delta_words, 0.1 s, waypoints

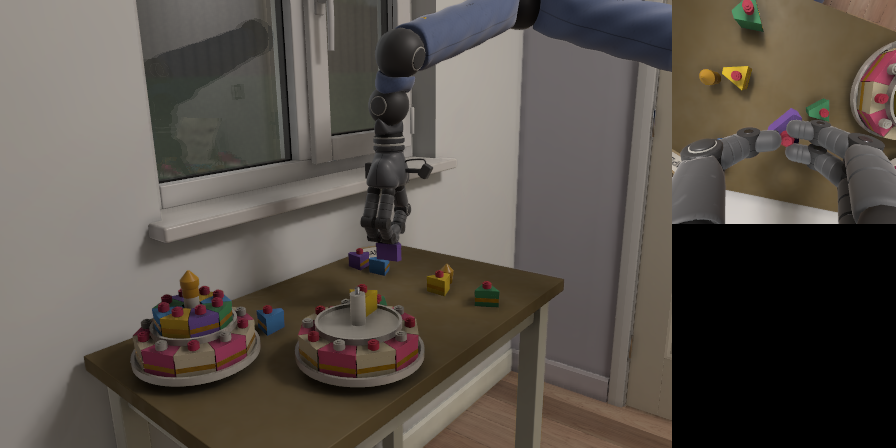R 95 308 1049, -1 100 -2, -51 -2 -86, 5, tips 0 -15 158, 15 12 160, -15 13 160. Base. Camera 441, -1 25 97, 100 4 0

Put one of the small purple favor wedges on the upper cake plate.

R left 34 up 16 near 66 ccw 2 close 5t500504498i500497499m500496499 B501500501
